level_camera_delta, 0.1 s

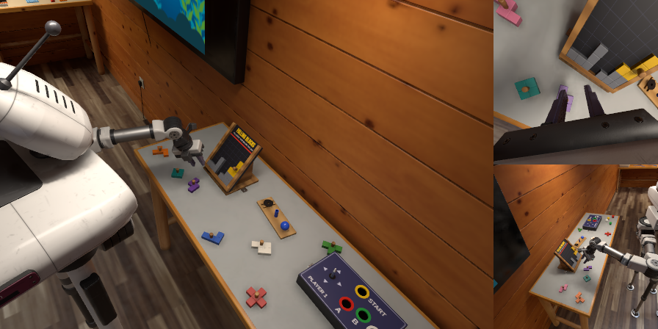R -133 891 1010, 34 91 24, 94 -31 -16, 32. Base. Camera 1006, 5 66 75, 100 -8 0

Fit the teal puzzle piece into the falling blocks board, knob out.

R456511518487496517500 B500500500
